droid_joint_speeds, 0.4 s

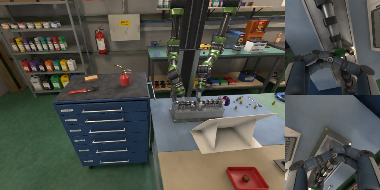R joints 12 6 78 34 -60 120, 540 -266 154, -1 1 -100, -80 -60 0, 3, tips 0 -11 129, 12 10 130, -12 10 130. L joints -39 11 71 -15 -45 -157, 492 -85 155, -1 1 -100, 92 -38 -1, 1, tips 0 9 129, 12 -14 131, -12 -5 129. Torso joints 841. Base. Camera 1371 -576 802, -83 4 -56, 6 100 -2

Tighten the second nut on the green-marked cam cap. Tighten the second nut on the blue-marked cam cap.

[0.08, 0.31, -0.38, 0.23, -1.05, -1.50, 0.86, 0.000, -0.017, 0.004, 0.000, 0.013, 0.002, 0.000, 0.015, 0.002, -0.19, 0.20, -0.26, -0.96, -0.80, 2.02, 0.88, 0.000, 0.022, 0.002, 0.000, -0.015, 0.002, 0.000, -0.026, 0.002, 0.000, 0.000, 0.000, 0.000]
